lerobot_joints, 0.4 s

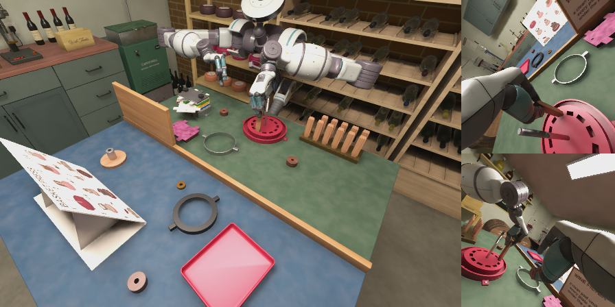R joints 130 47 -86 130 29 -28 68, 654 107 194, 38 60 -70, 39 59 71, 24, tips 21 27 153, 22 89 154, 8 54 93. L joints -44 111 96 125 57 -92 55, 698 362 133, 6 28 -96, -99 -14 -10, 0, tips 22 -46 153, 25 -71 154, 9 -56 79. Torso joints 270. Base. Camera 1450 778 660, -58 -45 -67, -62 79 1
{"right_j1.pos": 129.7, "right_j2.pos": 47.0, "right_j3.pos": -86.0, "right_j4.pos": 129.8, "right_j5.pos": 29.2, "right_j6.pos": -28.3, "right_j7.pos": 67.7, "right_grip.pos": 20, "right_thumb_x.pos": 21.2, "right_thumb_y.pos": 27.1, "right_thumb_z.pos": 153.5, "right_index_x.pos": 22.1, "right_index_y.pos": 88.5, "right_index_z.pos": 154.3, "right_middle_x.pos": 8.4, "right_middle_y.pos": 54.3, "right_middle_z.pos": 93.0, "left_j1.pos": -43.8, "left_j2.pos": 110.8, "left_j3.pos": 95.9, "left_j4.pos": 124.8, "left_j5.pos": 56.5, "left_j6.pos": -91.9, "left_j7.pos": 55.1, "left_grip.pos": 0, "left_thumb_x.pos": 21.7, "left_thumb_y.pos": -45.6, "left_thumb_z.pos": 152.6, "left_index_x.pos": 24.6, "left_index_y.pos": -71.3, "left_index_z.pos": 154.3, "left_middle_x.pos": 8.6, "left_middle_y.pos": -55.8, "left_middle_z.pos": 79.1, "t1.pos": 270.2, "forward.pos": 0.0, "left.pos": 0.0, "turn_left.pos": 0.0}

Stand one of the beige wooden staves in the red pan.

{"right_j1.pos": 129.7, "right_j2.pos": 47.0, "right_j3.pos": -86.0, "right_j4.pos": 129.8, "right_j5.pos": 29.2, "right_j6.pos": -28.3, "right_j7.pos": 67.7, "right_grip.pos": 20, "right_thumb_x.pos": 21.5, "right_thumb_y.pos": 26.9, "right_thumb_z.pos": 153.2, "right_index_x.pos": 22.1, "right_index_y.pos": 88.8, "right_index_z.pos": 154.5, "right_middle_x.pos": 8.4, "right_middle_y.pos": 54.3, "right_middle_z.pos": 93.3, "left_j1.pos": -44.1, "left_j2.pos": 110.6, "left_j3.pos": 95.6, "left_j4.pos": 125.0, "left_j5.pos": 56.1, "left_j6.pos": -91.5, "left_j7.pos": 55.4, "left_grip.pos": 0, "left_thumb_x.pos": 26.7, "left_thumb_y.pos": -78.2, "left_thumb_z.pos": 138.1, "left_index_x.pos": 30.4, "left_index_y.pos": -39.6, "left_index_z.pos": 139.3, "left_middle_x.pos": 8.6, "left_middle_y.pos": -55.0, "left_middle_z.pos": 79.6, "t1.pos": 270.2, "forward.pos": 0.0, "left.pos": 0.1, "turn_left.pos": 0.0}
